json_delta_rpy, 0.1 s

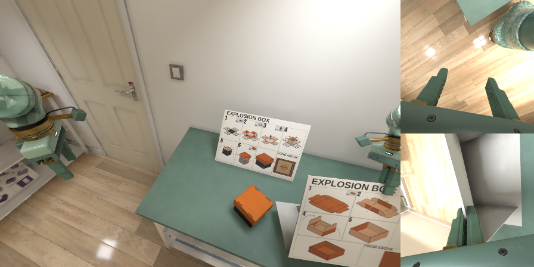R 338 -533 1118, -48 8 -88, 87 -11 -48, 3. L 382 360 1182, -1 -1 -100, -90 -43 1, 60. Base. Camera 109 -1 1536, 75 -1 -66, -1 -100 0

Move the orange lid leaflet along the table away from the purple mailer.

{"right": {"position": {"x": 0.2, "y": -0.4, "z": -19.6}, "rotation": {"roll": 0.0, "pitch": 0.1, "yaw": 0.3}, "grip": 0.00}}
